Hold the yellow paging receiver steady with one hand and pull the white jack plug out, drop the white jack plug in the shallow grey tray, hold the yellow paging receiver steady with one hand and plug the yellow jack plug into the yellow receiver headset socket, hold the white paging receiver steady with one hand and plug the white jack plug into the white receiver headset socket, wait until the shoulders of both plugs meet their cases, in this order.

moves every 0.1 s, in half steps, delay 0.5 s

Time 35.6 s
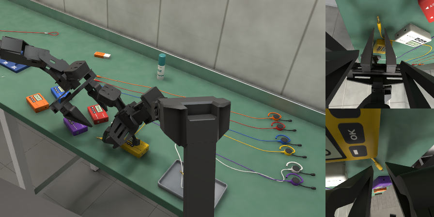C539 R471666416440577521466499406020 L468648419572563471546488588064

hold
R500444511508500501500 L505452504
R505410515510502502500 L506454502
R515376517512504503500 L506456502
R526358517512508503500 L512462498
R551368507510512502500 L539476494501502492500
R572386496506516502500 L565492487500502494500
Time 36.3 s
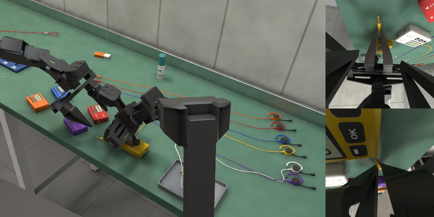C539 R471666416440577521466499406005 L468648419572563471546488588064

R591408489507516503500 L574502482
R603434478506518502500 L560498479
R605466468506518502500 L542484482
R600490460506518502500
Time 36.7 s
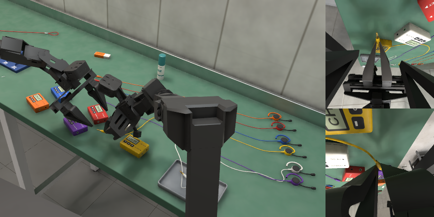C539 R472657416440577522465499406005 L468648419573563472545487588064

R588514451506518502500
R577526447506518502500
R563536445506518502500
R551538447506516502500
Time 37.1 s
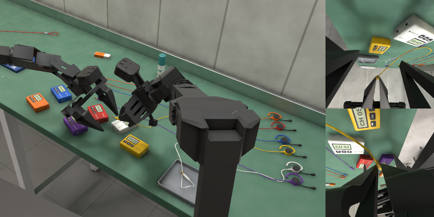C539 R484645414441576527457499410005 L477651418573562471546488588064

R537532456506514502500
R527520470
R517506483506508500500
hold
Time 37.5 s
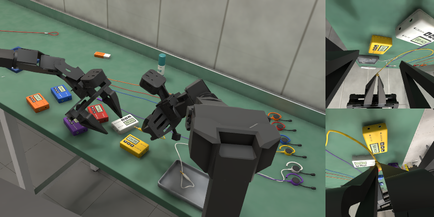C539 R498648406444576532450499414005 L479652417572562471546487588064

hold
hold
L524482492
L539496488
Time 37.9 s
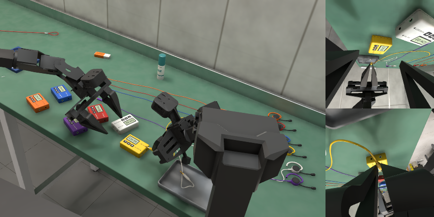C539 R505657397446576536444499417005 L479652417572562471546487588064

L555514475
L563524465500502494500
L560520463
L549508470
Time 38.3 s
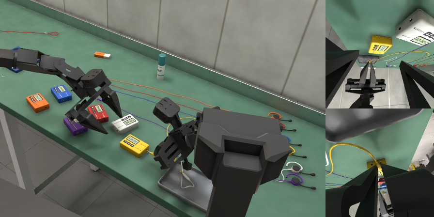C539 R505658396446576537443499418005 L479652417572562471546487588064

L533490481
hold
hold
hold
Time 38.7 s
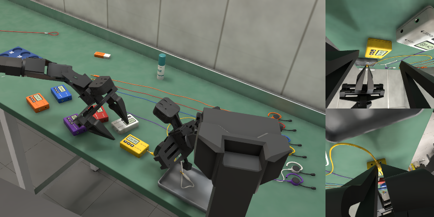C539 R505658396446576537443499418005 L484657416573562471545488588064

L511468504500498494460
L513470511500498494460
L512470513500498494460
L508478512500498496490
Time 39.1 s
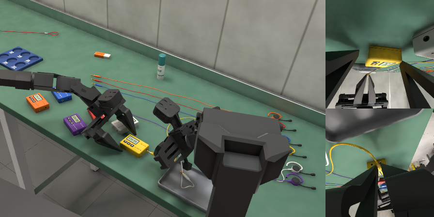C539 R505658396446576537443499418005 L489663412572563471546488588064

L494518509500500504490
L483558504501502513490
L479568505500502515500
hold
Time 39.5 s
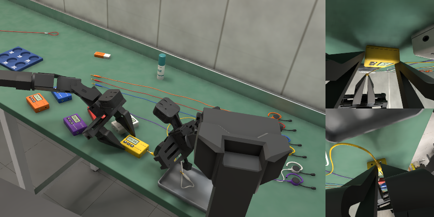C539 R505658396446576537443499418005 L489663412572563471546488588046

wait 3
R502510505500502500500
R502532507498504499500
R497538514
R493526519
R486510520502502501500
R485498522
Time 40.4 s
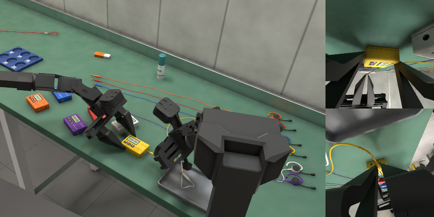C539 R505658396446576537443499418005 L490663412572563471546488588046

R487490521
hold
hold
hold
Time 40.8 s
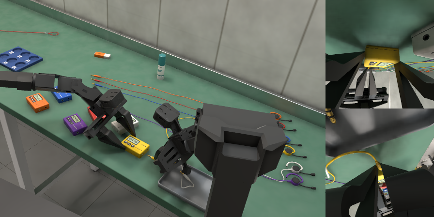C539 R506664397447577536441498419005 L490663412572563471546488588046

R492482514507498503500
R489480513
R489478513509496504500
hold
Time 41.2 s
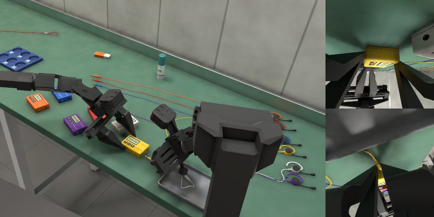C539 R504665398447577536441497420005 L490663412572563471546488588046

R494482510
hold
hold
R497486507502500501500
hold
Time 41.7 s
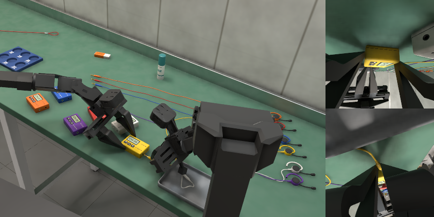C539 R504664398447576537441498419005 L490663412572563471546488588046

R496488509500502500500
R493490512
R490488515
R488486519
hold
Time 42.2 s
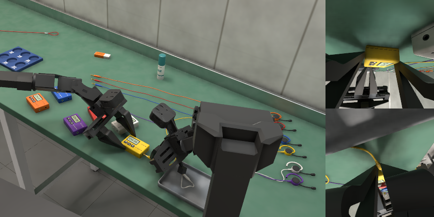C539 R503664398446575537442498419005 L490663412572563471546488588046

R493486519
R490486515
R487484516506498502500
R483484515
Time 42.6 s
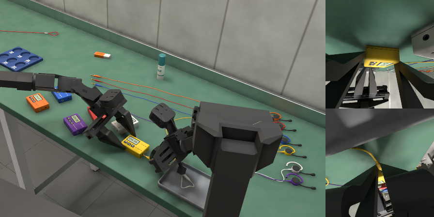C539 R503664398446576536441496419005 L490663412572563471546488588046

R481482514
R481482514
hold
L480568503
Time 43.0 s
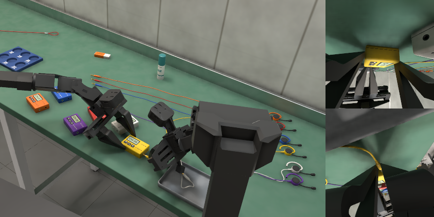C539 R502664399446576536441496419005 L490663412572563471546488588046

hold
R480480513507496503500 L478572496
R467468519510494502500 L477586465499508519500
R449458525513492499500 L477598428498514521500
R428458525513490501500 L479598395498518521500
R413460524511488504500 L481594368496522520500
R411460523510486508500 L484594360
R420464518508486507500 L484590371497522518500
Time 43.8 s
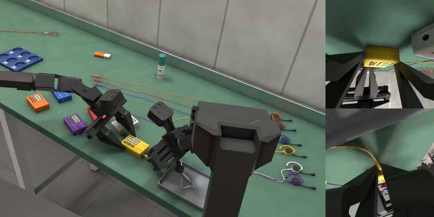C539 R502664399446576536441496420005 L490663413572563471546488588046

R458478514505492504500 L484576427500514515500
R491488507504498500500 L483562483501506513500
R497490507505498498500 L483558495501504513500
R500490506 L482558497
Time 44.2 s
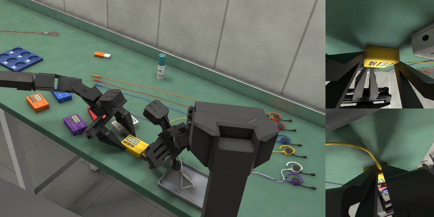C539 R500664401448577537441498419006 L490663413572563470546488588046

hold
R500490506
R500490506503500499540 L484550498503504510518
R498488506503500499540 L495506502501502503500
R497486507502500501540 L507458503501500492500
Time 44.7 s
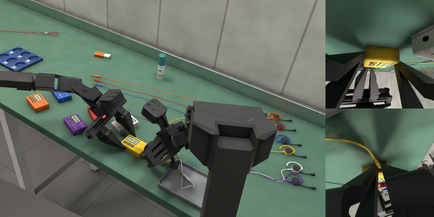C539 R499664401448577537441498419005 L490663413572563471546489588046

R495484507504500501519 L509450495501502492500
R494476509 L506446496
R488446515508502501500 L496422505501500492500
R480418522506508502500 L478396517501498492500
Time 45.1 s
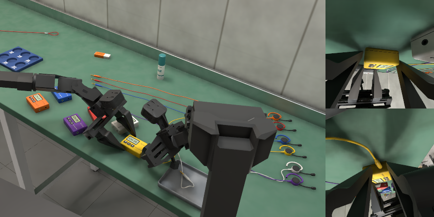C539 R499664401448577537441499419038 L490663414572563471545489589063

R467410534485524500500 L451376541502490490500
R457428539458542498500 L427366570504480491500
R450448540442560488500 L404380595504472491500
R447464541442570477500 L387400606505470493500
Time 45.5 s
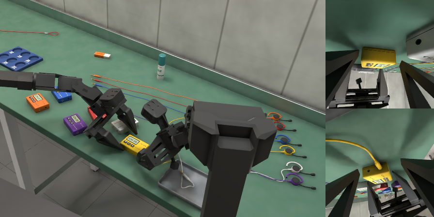C539 R499664401448578536441498419064 L490663414572563471545489589064

R451476543453578466500 L380418607504470495500
R456478547469582460500 L378430602504470495500
R459478548485588455500 L383442594504472495500
R459478548501592453500 L391450584504476495500
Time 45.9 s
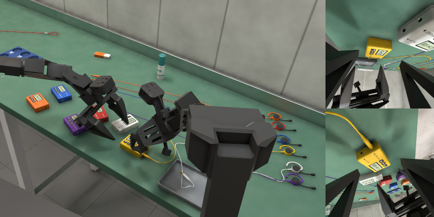C539 R495655404453582532427483434064 L481654418573564474542489590064

R460478547520592456500 L411456568504480495500
R458476546533592459500 L434456551504484495500
R461476545547588467500 L461456532
R463476545557584471500 L483456517
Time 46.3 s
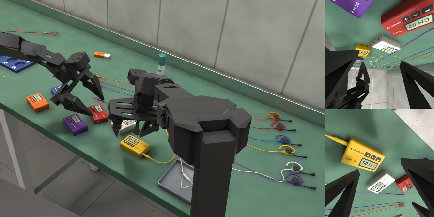C539 R488654410479596520403483482064 L463648434575565486528489595064

R464476542563576478500
R465476540565564483500
R470476533558548489500
R476476529548534493500
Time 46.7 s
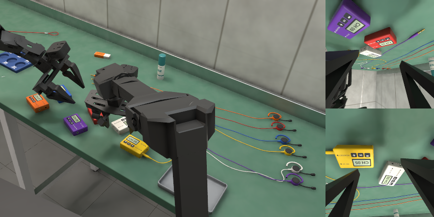C539 R482654416516595526407505537064 L449648444575566494518488598064

R483476521532518495500
hold
R491476512511502500500
hold
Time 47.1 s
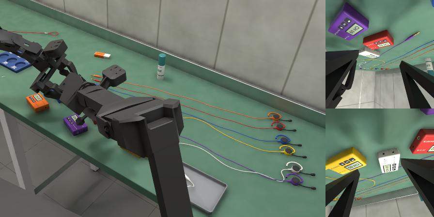C539 R478654421543581541433498574064 L448647445574567495517488598064

R494480510
R506490524
R519502540506500500500
R537516558509504499500
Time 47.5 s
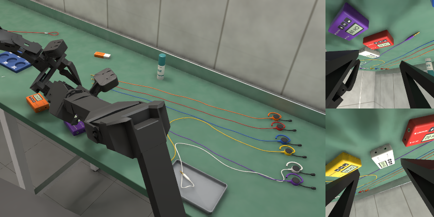C539 R476653423551572547441489580064 L448647445574567495517488598064

R553526568510506497500
R550524563
R536516551509504499500
R518500535
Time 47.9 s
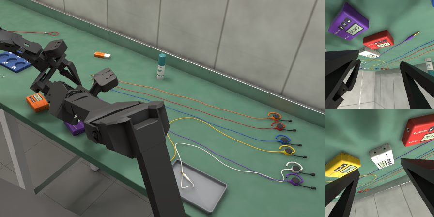C539 R476654423551572547441489580064 L448647445574567495517488598064

hold
hold
hold
R497478512507502503460
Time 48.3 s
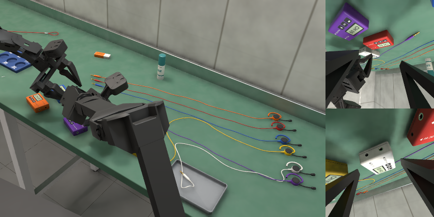C539 R484661431554570547443489581064 L448647445574567495517488598064

R498476510507502503460
R496476509506500502460
R497474507506500502490
R497474507506500502490
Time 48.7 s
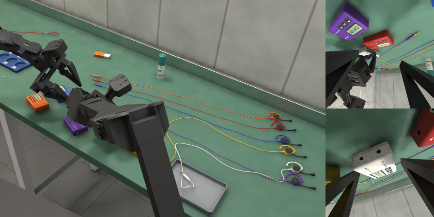C539 R485663433554570547443489581064 L448647445574567495517488598064

R497474507506500502490
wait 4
R496448509502496505500
R496424509494488509500
R496412511480474512500
R499406514469460513500
R500416517464450516500
R499428514463442518500
